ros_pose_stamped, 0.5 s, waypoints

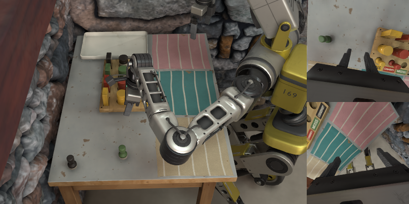R 345 -61 197, 0 0 -100, 0 -100 0, 110. L 392 377 108, 22 15 -96, 56 -83 0, 40. Base. Camera -120 994 1004, 37 -57 -74, -84 -54 0
right_pose: {position: {x: 0.3448, y: -0.0606, z: 0.1965}, orientation: {x: -1.000, y: 0.001, z: 0.000, w: 0.001}}
right_gripper: {position: 0.1100}
left_pose: {position: {x: 0.3923, y: 0.3770, z: 0.1084}, orientation: {x: -0.947, y: -0.292, z: -0.127, w: 0.038}}
left_gripper: {position: 0.0397}
base: {forward: 0.0000, left: 0.0000, turn_left: 0.000}

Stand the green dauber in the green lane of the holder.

right_pose: {position: {x: 0.3447, y: -0.0605, z: 0.1965}, orientation: {x: -1.000, y: 0.001, z: 0.000, w: 0.001}}
left_pose: {position: {x: 0.3416, y: 0.4816, z: 0.1064}, orientation: {x: -0.947, y: -0.292, z: -0.127, w: 0.037}}
left_gripper: {position: 0.0406}
base: {forward: 0.0003, left: 0.0000, turn_left: 0.000}
